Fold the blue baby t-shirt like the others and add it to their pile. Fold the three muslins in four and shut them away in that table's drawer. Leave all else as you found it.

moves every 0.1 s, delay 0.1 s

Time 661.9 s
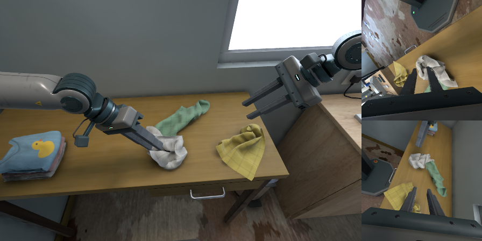C549 R543600345441580512485474595035e648555283 L472620325557582503421555528031e354547303 E495549

L512515499490487483500e489531487
L516516499490488483500
L519517499490489484500
L519516499491489485500
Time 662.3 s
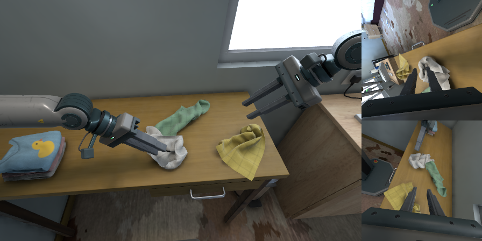C549 R543600345441580512485474595035e648555283 L477626325572569503431571510031e349558298 E495549

L517513499493491487500
L514510498495493490500
L509506499497496494500
hold
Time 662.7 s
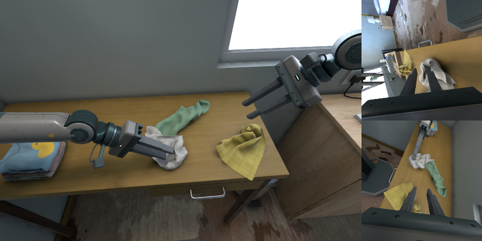C549 R543600345441580512484474595035e648555283 L482630325581559505441581496031e349568296 E495549

L501500499
hold
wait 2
L501502499
L503505499
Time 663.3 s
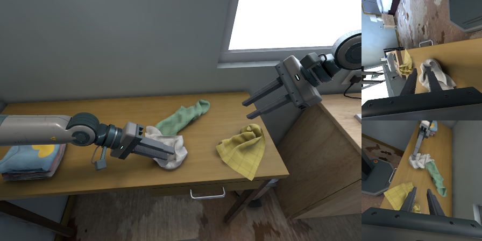C549 R543600345441580512484474595035e648555283 L483631325582558506443582495031e350570296 E495549

L506509499
L508511499
L510511499
L511510500
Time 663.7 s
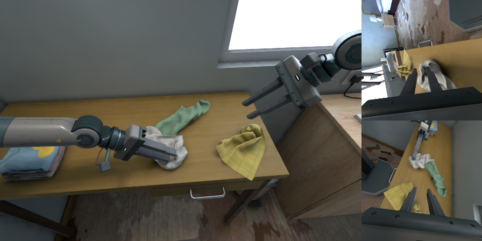C549 R543600345441580512485474595035e648555283 L485634325582558505443582495031e351572297 E495549

L512508500e510508509
L513507500e511507510
L514505500e511507510
L514504500e511509509
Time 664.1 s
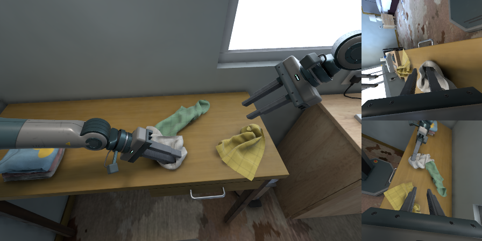C549 R543600345441580512484474595035e648555283 L489637325581558505442582495031e355575300 E495549

L513502500e511509508
L510501500500499499493e508506506
L505501500e505504503
L501502499500500500485
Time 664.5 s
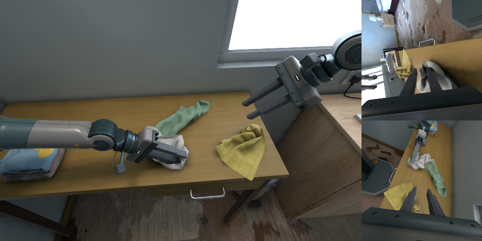C549 R543600345441580512484474595035e648555283 L493638325582557506443582495024e358578303 E495549

L498502499
L496503498500500500492
L496504499
L496504498500500500494
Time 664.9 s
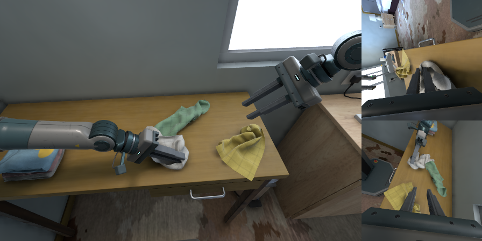C549 R543600345441580512485474595035e648555283 L493640325582557506443582495012e358578303 E495549

L496503498501500500494
L497502498501500500495
L498501498500500500495
L499500499
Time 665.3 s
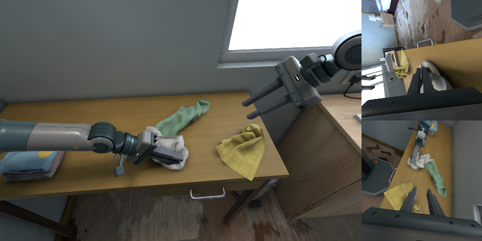C549 R543600345441580512485474595035e648555283 L492641325582557506443582495008e357579302 E495549

hold
hold
hold
L498494499501500501500
L496487499501501503500
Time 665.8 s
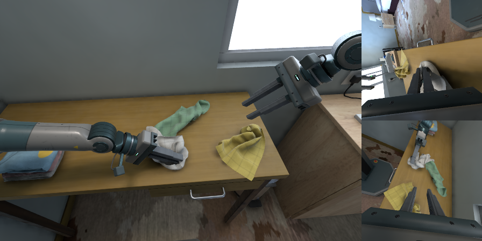C549 R543600345441580512485474595035e648555283 L492641325582557506443582495008e357579302 E495549

L493477500501501506500
L491471501501502508500
L491469501502503509500e500464510
L490469501503504509500e502462510
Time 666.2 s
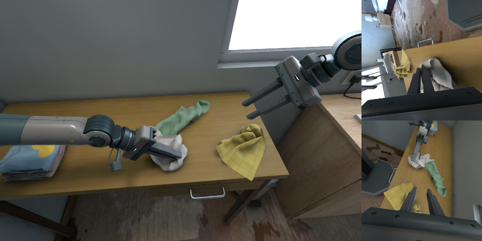C549 R543600345441580512484474595035e648555283 L490635326578562506438579496008e357574303 E495549

L490471501505506508500e502464508
L490472501507508507500
L490473502507509507500
L490474502508509506500
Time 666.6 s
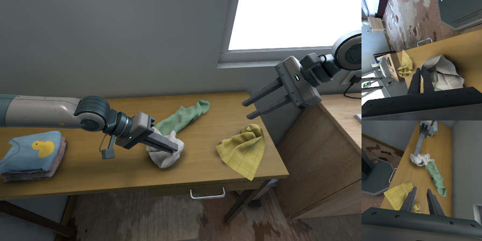C549 R543600345441580512484474595035e648555283 L486625327572569504431572505008e356561305 E495549

L490475502507509506500
L490476502508509506500
L490477503508509506500
L490479503508509506500
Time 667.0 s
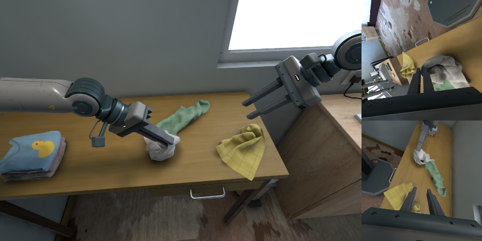C549 R543600345441580512484474595035e648555283 L483616328567574504427566519008e356552305 E495549

L491481504507509506500e504478502
L491483504507509506500
L492486504507509506500
L492489503507508506500
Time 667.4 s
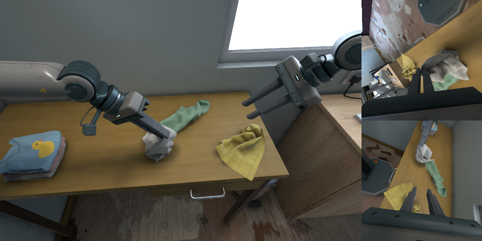C549 R543600345441580512484474595035e648555283 L480610330562578503425558532008e357545305 E495549

L494492503506507505500
L495494502504505504500
L497497501502503502500
hold
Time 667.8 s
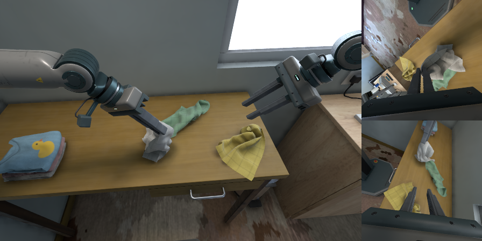C549 R543600345441580512484474595035e648555283 L478607331558582504425551542008e358541306 E495549

hold
L499499499
hold
hold
hold
